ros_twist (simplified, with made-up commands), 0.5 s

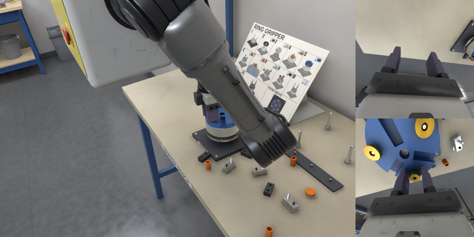R 274 28 134, 1 0 -100, -23 -97 0, 31. L 350 358 229, 0 0 -100, -6 -100 0, 60. Base. Camera -141 -662 698, 32 75 -58, 88 -46 -11

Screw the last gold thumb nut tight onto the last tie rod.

right_twist: {linear: {x: 0.000, y: 0.000, z: 0.000}, angular: {x: -0.01, y: 0.00, z: 2.04}}
right_gripper: {position: 0.031}
left_twist: {linear: {x: 0.000, y: 0.000, z: 0.000}, angular: {x: 0.00, y: 0.00, z: 0.00}}
left_gripper: {position: 0.060}
cmd_vel: {linear: {x: 0.000, y: 0.000}, angular: {z: 0.000}}
